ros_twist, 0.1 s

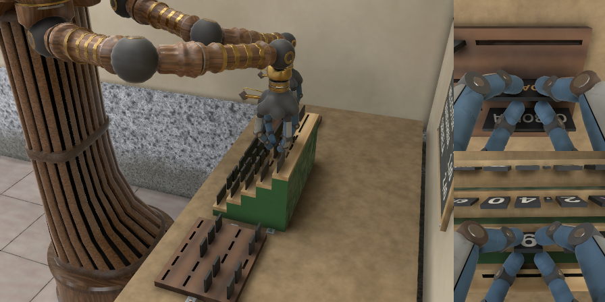R 766 -167 195, 1 0 -100, 77 64 1, 27, tips 0 -24 178, 23 0 178, 0 23 178, -24 0 179. L 709 367 60, 7 -1 -100, -64 76 -5, 27, tips 0 24 179, 24 0 179, 0 -23 178, -24 0 179. Base. Camera 972 -1360 880, -25 82 -51, 96 29 -1

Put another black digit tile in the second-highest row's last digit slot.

right_twist: {linear: {x: -0.009, y: -0.018, z: 0.097}, angular: {x: 0.00, y: 0.00, z: 0.00}}
right_gripper: {position: 0.029}
right_thumb: {thumb_x: 0.000, thumb_y: 0.000, thumb_z: 0.000}
right_index: {index_x: 0.000, index_y: 0.000, index_z: 0.000}
right_middle: {middle_x: 0.000, middle_y: 0.000, middle_z: 0.000}
right_ring: {ring_x: 0.000, ring_y: 0.000, ring_z: 0.000}
left_twist: {linear: {x: 0.000, y: 0.000, z: 0.000}, angular: {x: 0.00, y: 0.00, z: 0.00}}
left_gripper: {position: 0.027}
left_thumb: {thumb_x: 0.000, thumb_y: 0.000, thumb_z: 0.000}
left_index: {index_x: 0.000, index_y: 0.000, index_z: 0.000}
left_middle: {middle_x: 0.000, middle_y: 0.000, middle_z: 0.000}
left_ring: {ring_x: 0.000, ring_y: 0.000, ring_z: 0.000}
cmd_vel: {linear: {x: 0.000, y: 0.000}, angular: {z: 0.00}}
